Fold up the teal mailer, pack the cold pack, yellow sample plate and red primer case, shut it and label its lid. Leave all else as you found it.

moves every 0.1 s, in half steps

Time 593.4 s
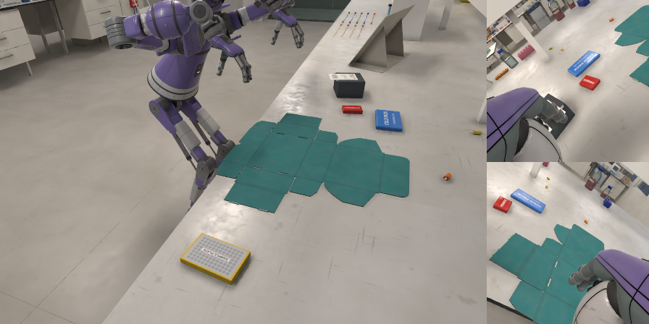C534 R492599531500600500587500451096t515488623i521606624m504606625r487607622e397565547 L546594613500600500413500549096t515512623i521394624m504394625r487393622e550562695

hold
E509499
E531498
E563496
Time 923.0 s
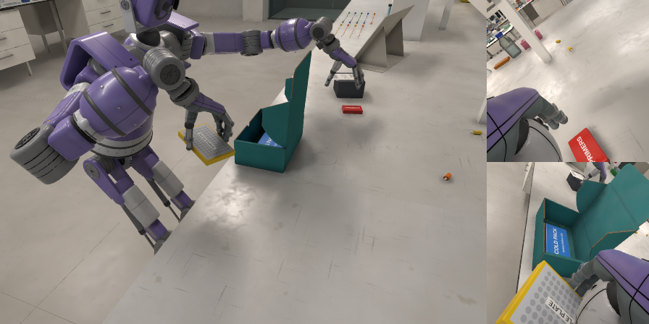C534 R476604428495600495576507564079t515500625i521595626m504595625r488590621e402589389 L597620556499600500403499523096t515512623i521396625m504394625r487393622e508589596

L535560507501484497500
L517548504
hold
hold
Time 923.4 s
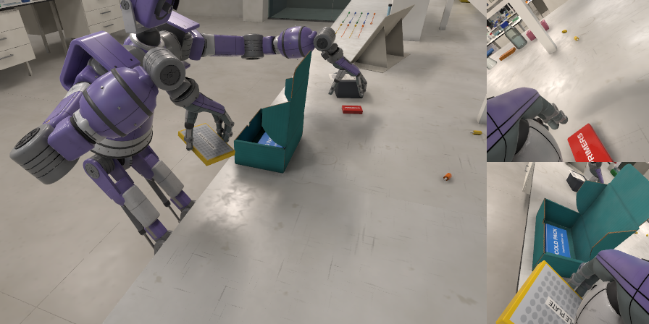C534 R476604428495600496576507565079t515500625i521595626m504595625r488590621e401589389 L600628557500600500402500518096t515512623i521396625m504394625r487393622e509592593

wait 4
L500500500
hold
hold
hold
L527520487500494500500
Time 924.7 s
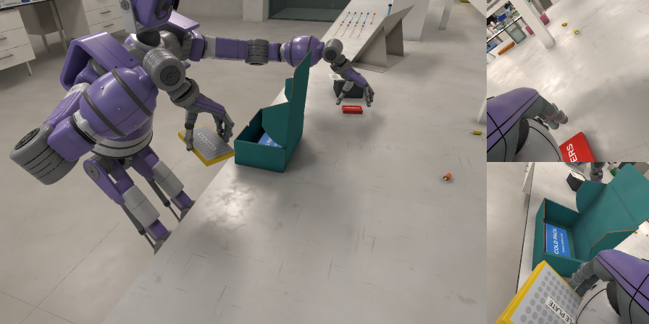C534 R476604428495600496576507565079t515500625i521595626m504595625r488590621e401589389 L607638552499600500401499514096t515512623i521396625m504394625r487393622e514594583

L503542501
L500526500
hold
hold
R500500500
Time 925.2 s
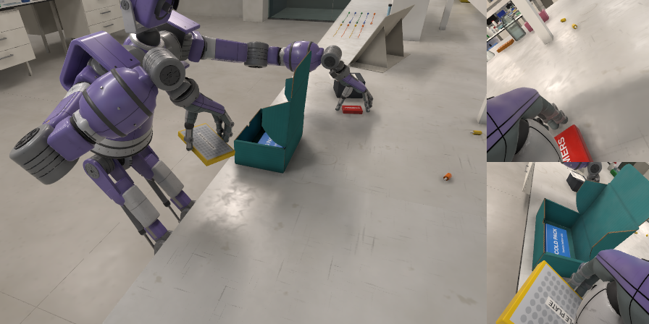C534 R476604428495600496576507565079t515500625i521595626m504595625r488590621e401589389 L607643553500600500401500513096t515512623i521396625m504394625r487393622e513597582

hold
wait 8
Lt500491501i500505501m500505500r500505500
Li500505501
Lt500492501m500505500
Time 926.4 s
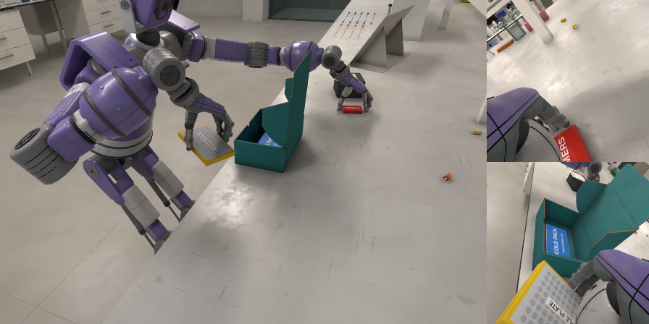C534 R476604428495600496576507565079t515500625i521595626m504595625r488590621e401589389 L607643553500600500401500513088t515504624i521404627m504398625r487398622e513597582

Lt500494500m500505500r500504500
Lt500494500i500496498m500505500r500504500
Li500495498m500505500r500504500
Lt500495500i500491498m500505500r500504500
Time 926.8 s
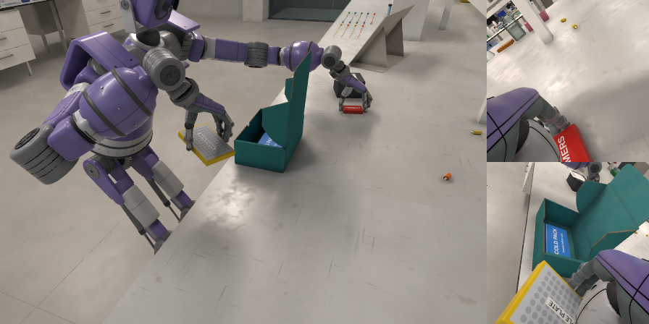C534 R476604428495600496576507565079t515500625i521595626m504595625r488590621e401589389 L607643553500600500401500513078t515498624i521405627m504404625r487402622e513597582

Lt500494500m500505500r500504500
Lm500505500r500504500
Lt500495500m500505500r500504500
Li501500500m500502500r500502500
Lt500487500i500505502m500504500
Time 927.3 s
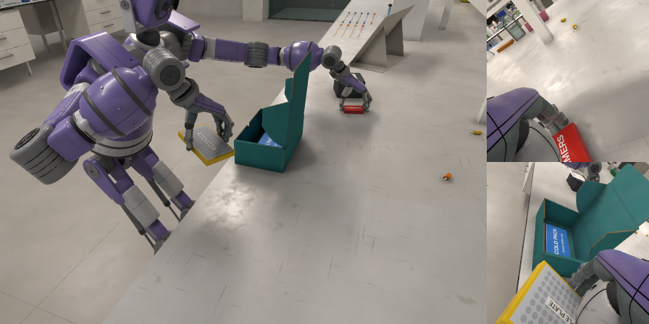C534 R476604428495600496576507565079t515500625i521595626m504595625r488590621e401589389 L607643553500600500401500513076t516494624i521399626m504407625r488407622e513597582

Lt500478499i500510503m500506500
Lt500478498i499509502m500507500r500503500
Li500508502m500511500
Lm500511499r500505500
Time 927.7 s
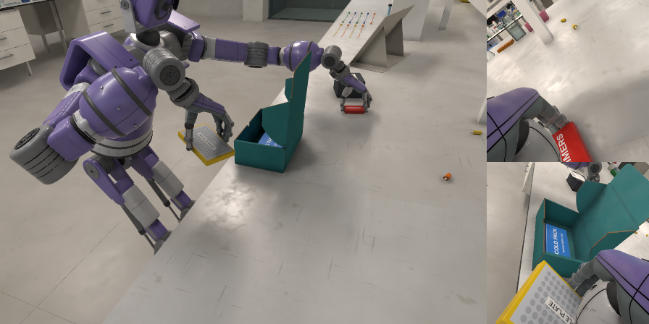C534 R476604428495600496576507565079t515500625i521595626m504595625r488590621e401589389 L607643553500600500401500513071t516491625i521404627m504406625r487406622e513597582

hold
Lt499480498
Li500506501r501505500
hold
Rt500520500i499485501m501492500 L500496500
L500476500
L500450500
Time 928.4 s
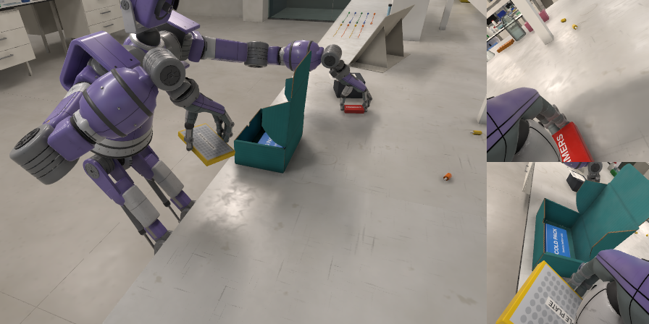C534 R476604428495600496576507565079t515500625i521594626m504595625r488590621e401589389 L607641553500600500401500513070t516491625i521405627m504407625r488407621e513596582

L496424501e504464511
L490406502
L482400503
L474406500500502500500
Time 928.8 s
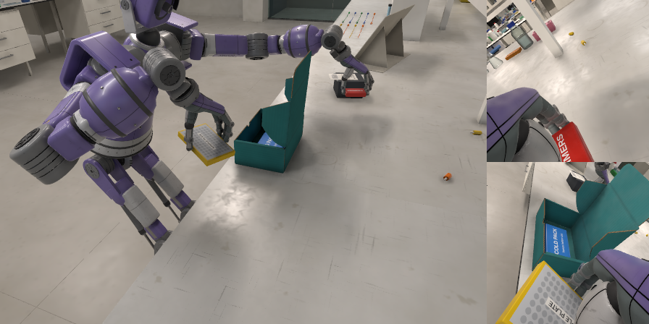C534 R476604428495600496576507565079t515500625i521594626m505595625r488590621e401589389 L605622553501600500401501513070t516491625i521405627m504407625r488407621e514588586

L459432495501514502500t498479498m501510500
L444458488501528502500
L432480486501536504500
L425490485501536504500
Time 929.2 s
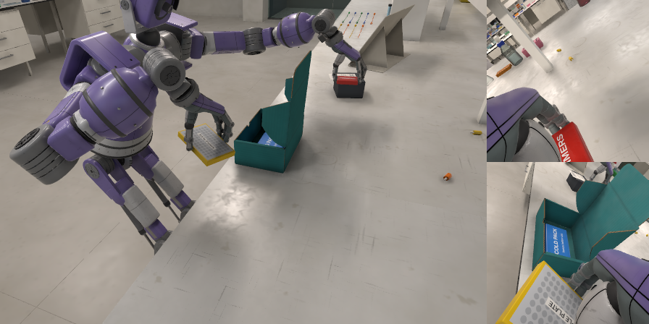C534 R476604428495600496576507565079t515500625i521594626m505595625r488590621e401589389 L594611551500600501404500530071t515491625i521405627m504407625r488407621e510586594

L420494482501536502500e466498555
L417494481501536502500
L418494483501536504500
L422494482500536504500
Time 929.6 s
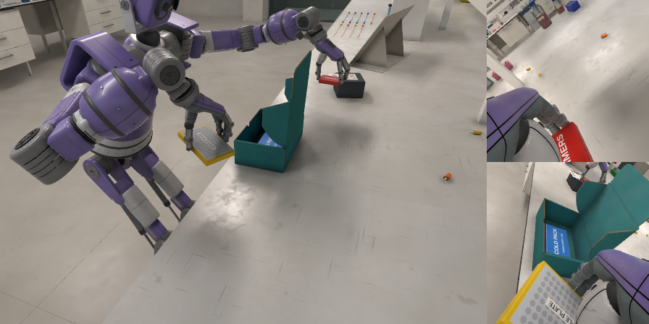C534 R476604428495600496576507565079t515500625i521594626m505595625r488590621e401589389 L577610547500600502415499553071t515491625i521405627m504407625r488407621e503586604

L419494481500538504500
L419494481501538504500
L420494482501536504500
Rt502521501 L420494482501536504500
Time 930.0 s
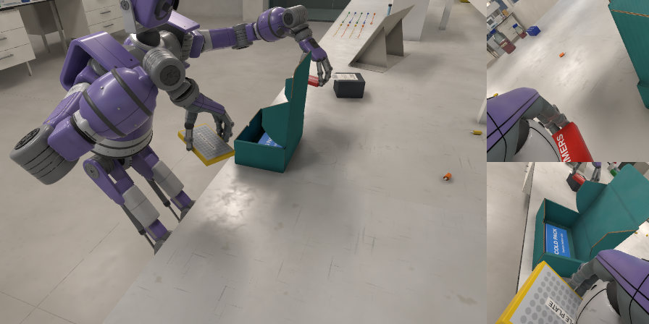C534 R476604428495600496576507565079t515500625i521594626m505595625r488590621e401589389 L559608544499600504433497574071t515491625i521405627m504407625r488407621e497585611

L420496482501536504500
L420494482500536504500
L419494481500536504500
L419494481501536502500
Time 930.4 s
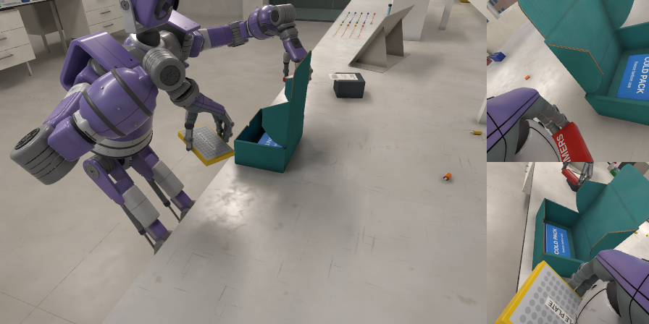C534 R476604428495600496576507565080t516500625i521594626m505595626r488590621e401589389 L542607540499600505454495589071t515491625i521405627m504407625r488407621e493583615

L420492482501536502500
L420492482500536504500
L419492481501536504500
L424494481501534504500
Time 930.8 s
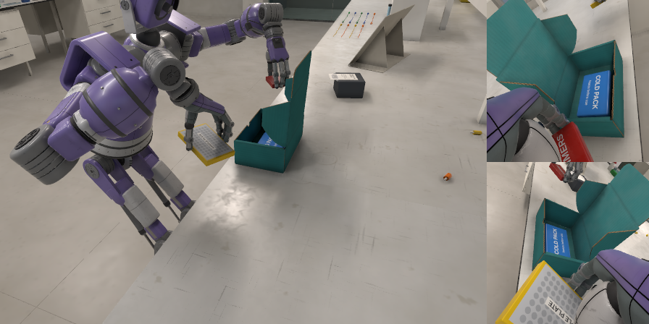C534 R476604428495600496576507565080t516500625i521594626m505595626r488590621e401589389 L525605536500600507480493598071t515491625i521405627m504407625r488407621e490582617

L454496488499522503500
hold
hold
hold
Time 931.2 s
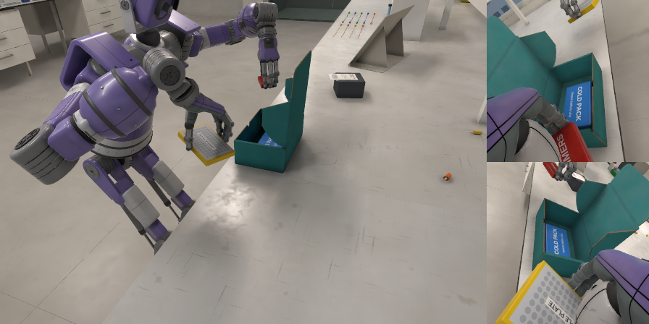C534 R476604428495600496576507565080t516500625i521594626m505595626r488590621e402589389 L519604535499600506489493599071t515491625i521405627m504407625r488407621e490582618

L500502500 B499500500
B492503500
B479507500
L495498504500500500500 B464511500
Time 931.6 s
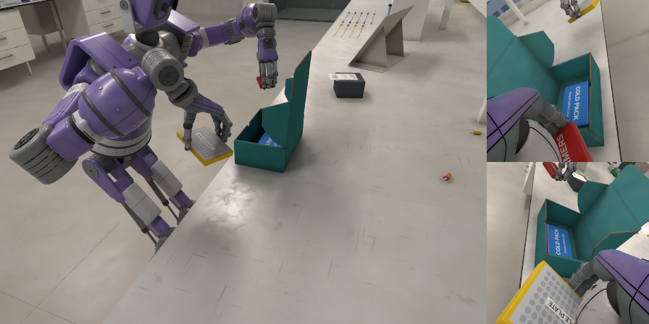C534 R474605430494600496576507565080t516500625i521594626m505595626r488590621e399589391 L517605537499600507489493599071t515491625i521405627m504407625r488407621e487582620

Rt500521500i499486501 B452515500
B447517501
B446518501
B448517500
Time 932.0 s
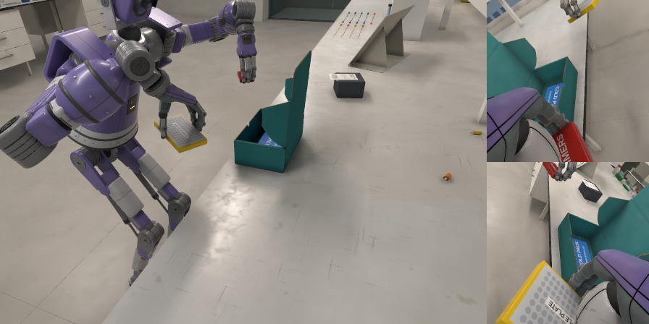C534 R456604445495600496576507565079t515500625i521594626m505595626r488590621e381589406 L498605552499600507489493599071t515491625i521405627m504407625r488407621e469582635

B457514500
Lt498479498i500504501r500505501 B469510500
B485505500
L509502494 B493503500
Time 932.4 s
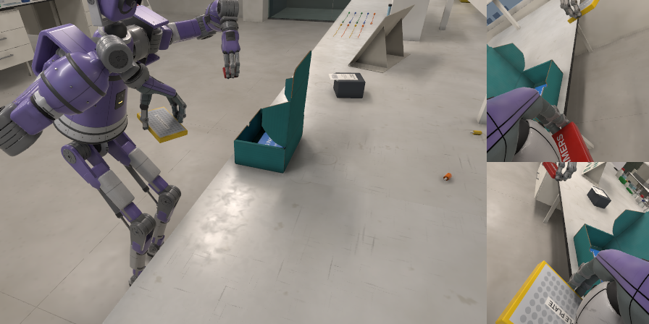C534 R443604456495600495576507565079t515500625i521594626m505595626r488590621e369589416 L486604562499600506489494599071t515491625i521404627m504407625r487407622e457582644

B491504500
Lr500504500 B486506500
B487506500
hold
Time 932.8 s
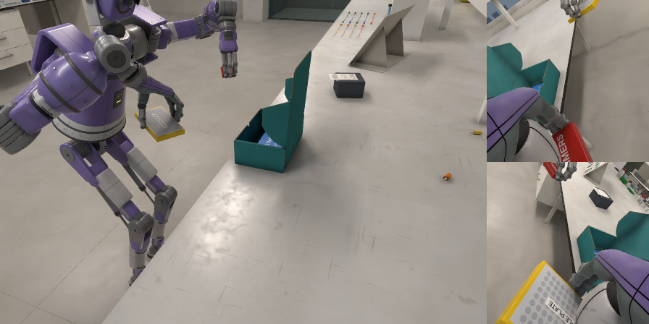C534 R440604459495600495576507565079t515500625i521594626m505595626r488590621e366589419 L483604566499600506489493599071t514491625i521404627m504407625r487407622e454582648

hold
hold
hold
hold
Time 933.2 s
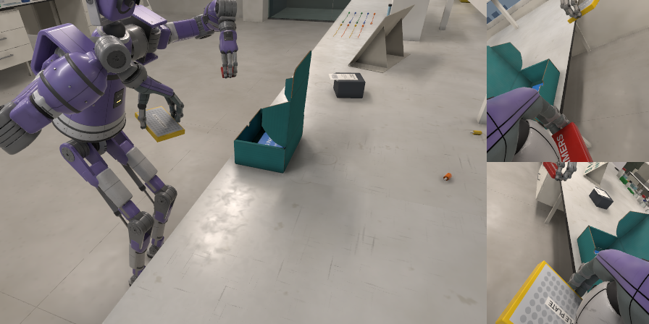C534 R441604458495600496576507565079t515500625i521594626m505595626r488590621e366589419 L483605565499600507489493599071t514491625i521404627m504407625r487407622e454582648

hold
Lt500479498
hold
hold
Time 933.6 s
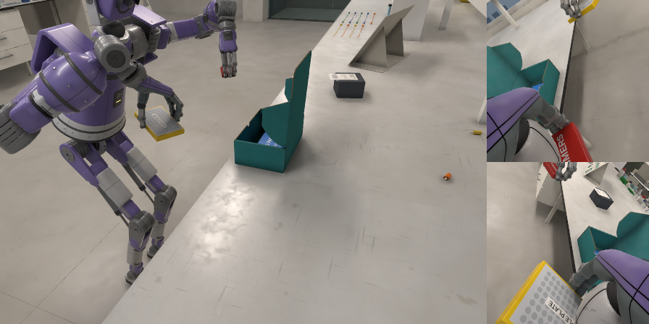C534 R441604459495600496576507565079t515500625i521594626m505595626r488590621e366589419 L483605565499600507489493599071t514491625i521404627m504407625r487407622e454582648

R505500502500502500500
R536500514497514499500
R569502527494528496500
R587502534491534495500
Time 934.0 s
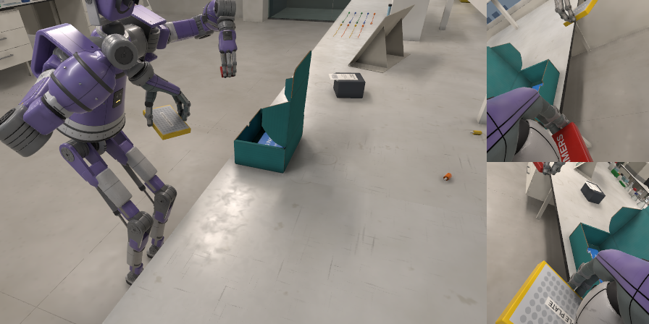C534 R448605461495600494582507557079t515500625i521594626m505595626r488590621e375592420 L483605565499600507489493599071t514491625i521404627m504407625r487407622e454582648

R589502536491536495500
R588502536491538495500
R588502536491538495500
R587502534491536495500 Lt501479498i499505501
